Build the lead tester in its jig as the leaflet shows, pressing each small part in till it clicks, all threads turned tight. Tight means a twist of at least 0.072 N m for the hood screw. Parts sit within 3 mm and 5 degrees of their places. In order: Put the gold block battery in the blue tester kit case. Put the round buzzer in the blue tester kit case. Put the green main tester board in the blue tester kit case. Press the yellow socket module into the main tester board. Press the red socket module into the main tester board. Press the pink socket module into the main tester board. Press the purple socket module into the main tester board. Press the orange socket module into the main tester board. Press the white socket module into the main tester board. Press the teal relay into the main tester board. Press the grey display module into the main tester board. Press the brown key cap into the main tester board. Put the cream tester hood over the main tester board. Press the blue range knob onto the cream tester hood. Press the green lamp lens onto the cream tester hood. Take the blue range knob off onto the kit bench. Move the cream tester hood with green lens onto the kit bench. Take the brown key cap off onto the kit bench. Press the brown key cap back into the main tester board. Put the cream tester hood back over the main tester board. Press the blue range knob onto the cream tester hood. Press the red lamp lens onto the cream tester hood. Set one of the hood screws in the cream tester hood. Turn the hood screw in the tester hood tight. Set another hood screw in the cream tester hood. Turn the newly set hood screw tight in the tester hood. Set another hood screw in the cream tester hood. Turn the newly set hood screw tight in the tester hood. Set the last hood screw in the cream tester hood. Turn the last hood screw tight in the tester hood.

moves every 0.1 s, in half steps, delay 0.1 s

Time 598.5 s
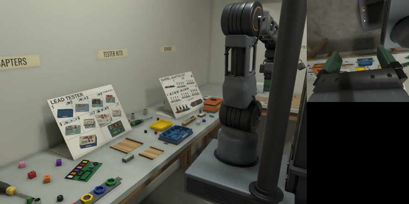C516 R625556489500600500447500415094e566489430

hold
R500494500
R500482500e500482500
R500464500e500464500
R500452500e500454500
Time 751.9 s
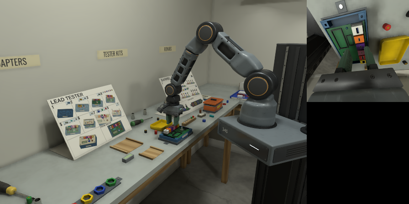C516 R531618551500600501420499559035e567497522

R578504580
R578504580500504498500
R576502578500506498500
R574502580500506500500
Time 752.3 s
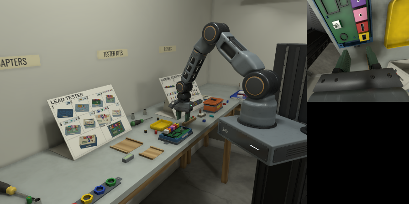C516 R550618570500600500422500563044e577498531

R576504580500504500500
R576504580502504500500
R576502580502506498500
R576502578500506498500
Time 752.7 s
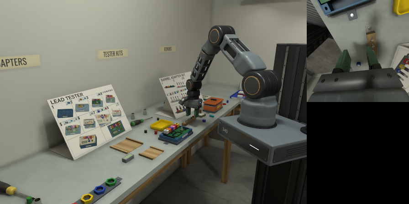C516 R566619587500600500424500566044e586502540

R576502578500504500500
R576502580500504500500
R576502580500506500500
R574504578
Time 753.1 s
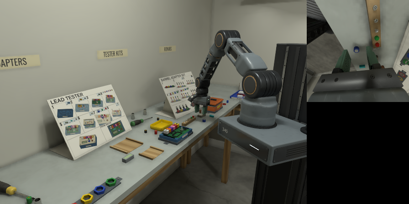C516 R580619602500600500426500568044e596508547

R574506576502504498500
R567508569502504498500
R556512558
R539518539
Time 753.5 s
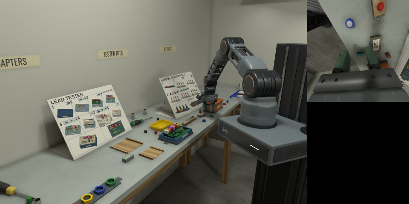C516 R595621617500600500429500570044e603518553

R524522524
R509516511
R502506504
hold
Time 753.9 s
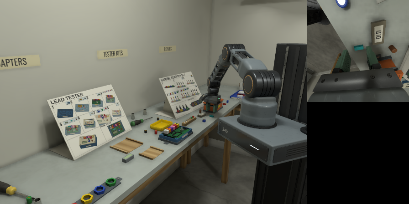C516 R600624622500600500429500570044e605522555

hold
hold
R500522502
R500544502500498500500
R500550502498496500500
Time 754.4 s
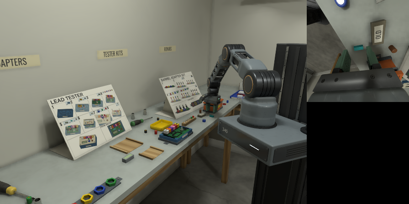C516 R600629622500600500428500570044e605526557

R500536500
R500520500
hold
R500500500
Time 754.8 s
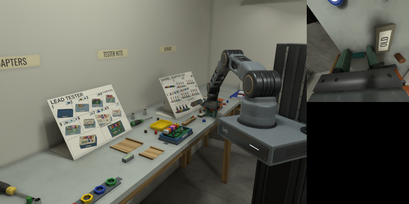C516 R600634622500600500427500569044e605530558

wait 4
R500500500500500500460
R500500500500500500460
R500500500500500500460
hold
hold
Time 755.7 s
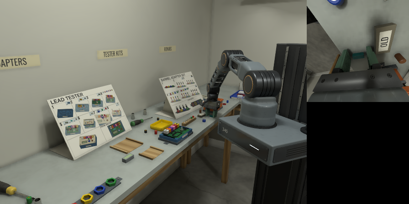C516 R600634622500600500427500569032e605530558

R500500500500500500463
hold
hold
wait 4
R498472498
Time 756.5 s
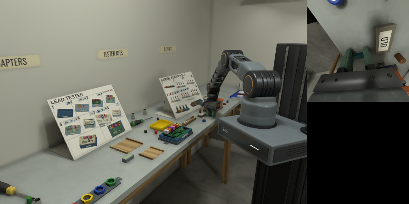C516 R600634622500600500427500569029e605530558

R494444494500498500500
R478430472500492500500
R460438449500484500500
R443454433500468500500
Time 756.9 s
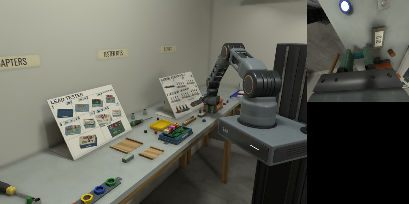C516 R594620615500600501422500562029e603516553

R436474425500454500500
R432488420500448500500
R432494418498446502500
R434496419498446502500
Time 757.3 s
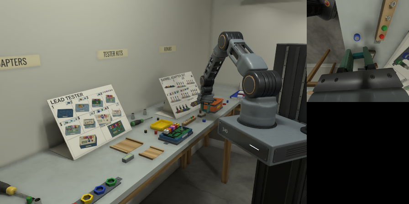C516 R579617598500600500404500528029e595505545

R434498419500446500500
R432498418500446500500
R432498418500446500500
R432498420500448500500
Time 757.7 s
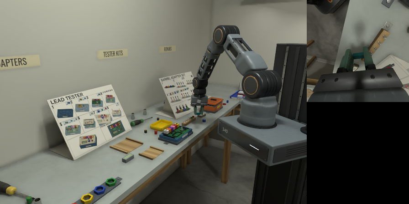C516 R567617583500600501400500493029e587499537

R432496420500448500500
R432496418498446500500
R434498419498446500500
R434498419500446502500
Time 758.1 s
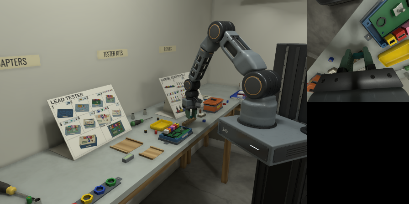C516 R552616565500600500411500455029e578495529

R432496418500446502500
R434496421500448500500
R436498423500452500500
R441502429500466500500
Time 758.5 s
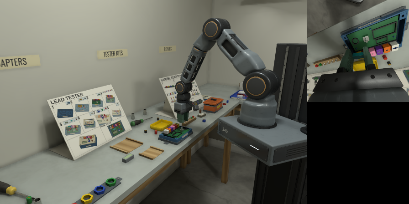C516 R538616548500600501435501424029e570493519

R450506440498480500500
R465512457
R478514474500498502500
R489510487
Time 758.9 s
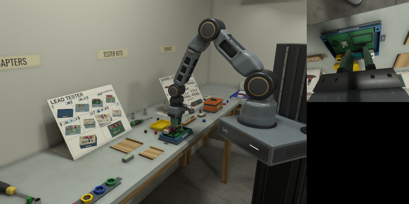C516 R530618539500600501442500419029e564495514

R496504496500500500500
hold
hold
hold
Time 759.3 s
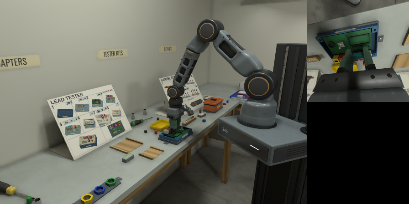C516 R530619538500600501442500419029e564495514

R500514502
R500530504
R500534502
R500526500
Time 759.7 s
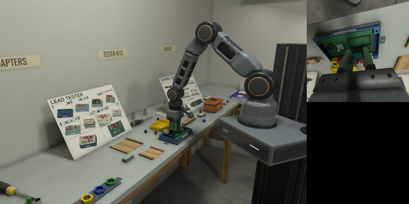C516 R530624538500600500442500419029e561498516

R500514500500500500500
hold
hold
hold
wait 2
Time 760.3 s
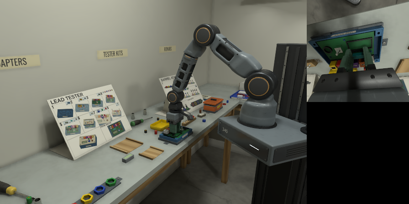C516 R530625538500600500442500419029e561500517

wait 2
R500502498
R500504500
R500504500
R500504502
R500504500
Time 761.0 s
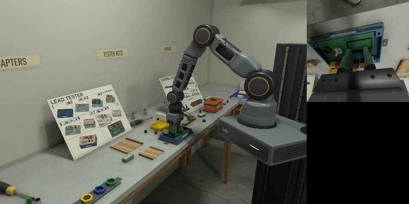C516 R530626538500600500442500419029e560500517

R500508500
R500514500
R500520500
R500520500
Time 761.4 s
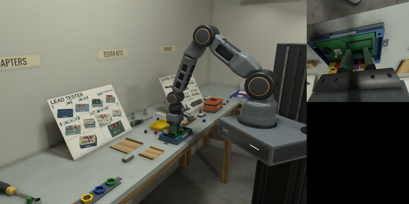C516 R530627538500600501442500419029e560501517

R500524500
R500530500
hold
hold
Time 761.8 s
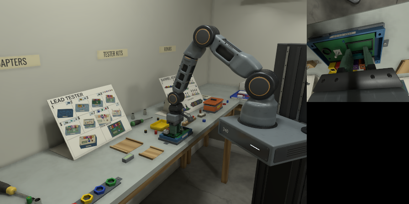C516 R530627538499600501442500419029e560501517

hold
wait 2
R500518500
R500508500
R500504500
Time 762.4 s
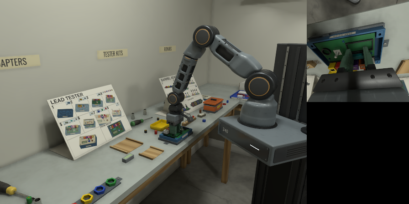C516 R530627539499600501442500419029e560501517

R500500500498500498510
R502500500498500498505
hold
hold
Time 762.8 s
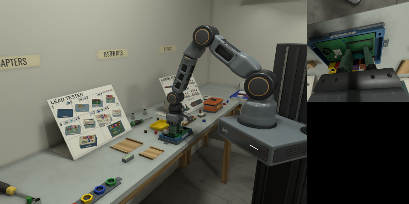C516 R530627539500600500442500419038e560501517

hold
hold
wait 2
R494472496500500500505
R487448487
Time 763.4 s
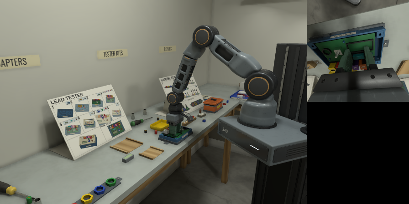C516 R530627538500600500442500419034e561500517

R463452461
R437476437
R422494426
R422500424500500500531
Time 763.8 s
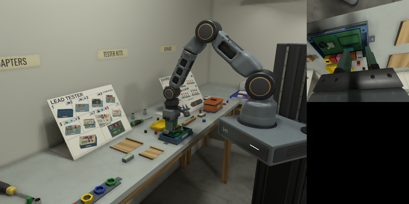C516 R518618527500600500442500419039e558497507

R422502424
R422504424
R422506424
R422504426
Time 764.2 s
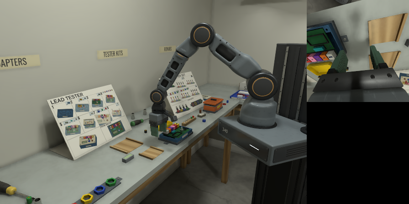C516 R503619513500600501442501419069e550502498

R424504426
R424504426
R424506426
R425508428
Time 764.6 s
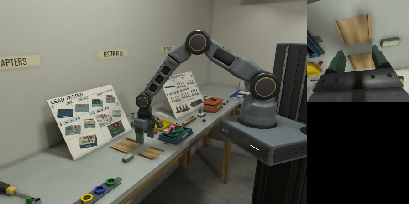C516 R487620497500600501442501419070e543510489

R435510435
R446512446
R463518463
R477522480
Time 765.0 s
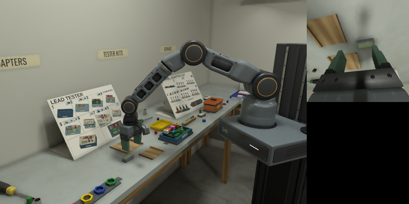C516 R473622484500600501442501419070e538520482

R490516493
hold
R500500500500502500500
hold
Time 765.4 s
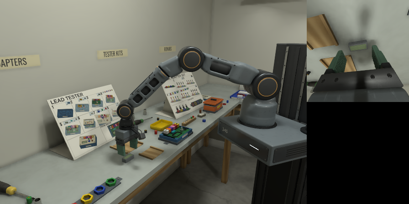C516 R471625483500600500442500419070e537522482

hold
R500522500
R500542498
R500546498
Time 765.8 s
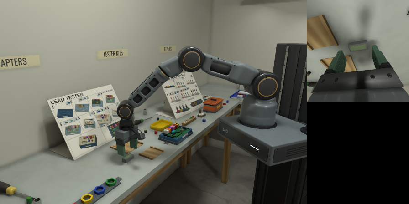C516 R472628483501600500441501419070e536525482

R500534500500500502500
R502518500
hold
R500500500
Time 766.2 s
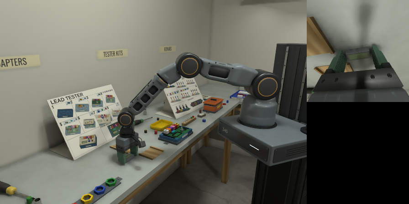C516 R472634482500600500441500419070e535528482

hold
hold
hold
hold
R500500500500500500460
R500500500500500500460
R500500500500500500460
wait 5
R500500500500500500460
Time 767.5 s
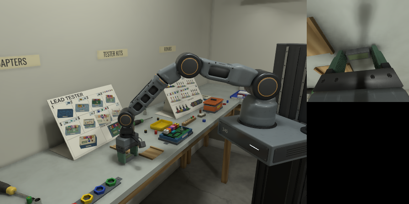C516 R472634482500600500441500419059e535528482

R500500500500500500460
R500500500500500500490
R500500500500500500490
R500500500498500500490
hold
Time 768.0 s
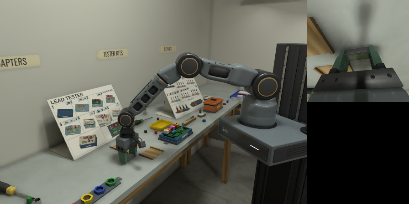C516 R472634482500600500441500419055e535528482

R500500500500500500500
hold
hold
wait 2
R502470502
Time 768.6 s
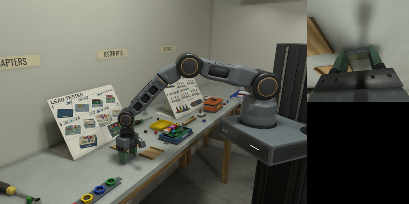C516 R472634482500600500441500419055e535528482

R508440507
R528428526
R553438546
R569454562
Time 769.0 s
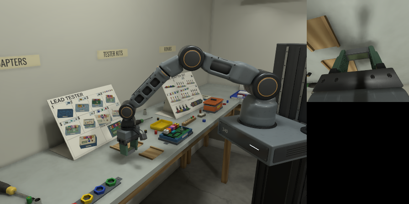C516 R477621488499600500441499419055e540514485

R579472568
R583488571
R585494573
R583496573
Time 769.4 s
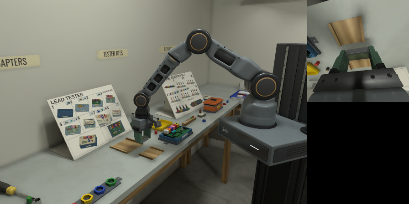C516 R495617502499600500441499419055e549502493

R583494573
R585494573
R585496573
R583496573
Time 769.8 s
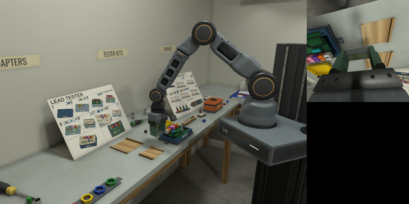C516 R513616518499600500441499419055e557495502

R579498570
R571500564500498498500
R562504553
R543510537
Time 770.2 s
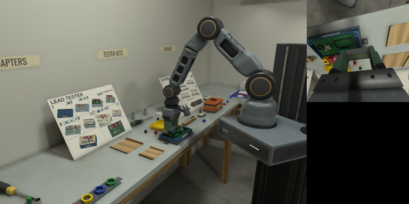C516 R529616531500600499442499419055e564492510

R526514524
R513510513
hold
R500500500
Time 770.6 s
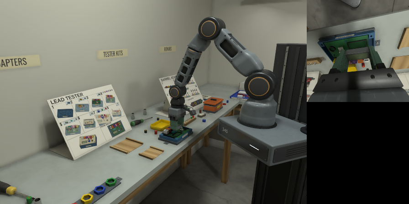C516 R532618534500600499442500419055e565493513

hold
hold
hold
R500516500
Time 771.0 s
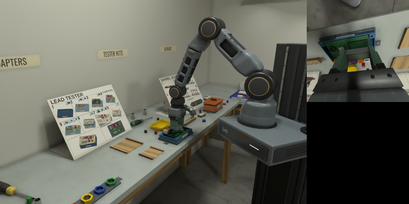C516 R532618534500600500442500419055e565493512

R500532500502502500500
R500536498
R500528498
R500514500
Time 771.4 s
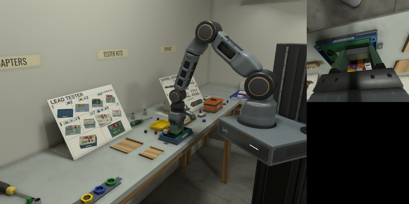C516 R532625534500600500441500419055e561497514

hold
hold
hold
R500500500
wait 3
R502502500500498502500
R500504500
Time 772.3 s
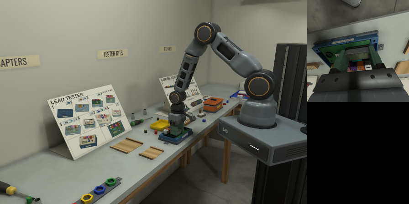C516 R532625534500600500441500419055e561498515

R500504500
R498504500
R500506500
R500510500
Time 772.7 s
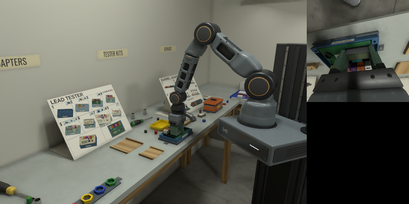C516 R532626534499600500442500419055e560499515

R500514500
R500518500
R500524500
R500526500
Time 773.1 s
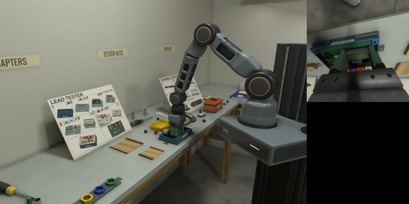C516 R532627534499600501442500419055e560499516

hold
hold
hold
hold
R500516500
